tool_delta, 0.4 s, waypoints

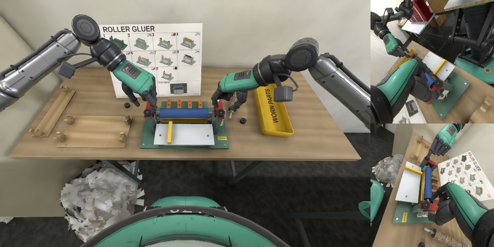R 128 351 295, -1 100 0, -93 -2 37, 21, tips 6 22 123, 16 73 125, 7 43 67, -10 41 59, -22 41 53. L -130 346 295, 0 100 0, -93 0 37, 29, tips 14 -17 124, 14 -77 126, 7 -43 74, -10 -40 65, -21 -39 59. Base. Head 0 50. Camera 1298, 0 84 55, 100 0 0

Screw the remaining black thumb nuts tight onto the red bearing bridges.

R457457516499500486505t507496501i499503500m499500505r500499506l500499506 L475560516501500484497t500499500i501502500m500500500r500500501l500500500 B499500500 E500500
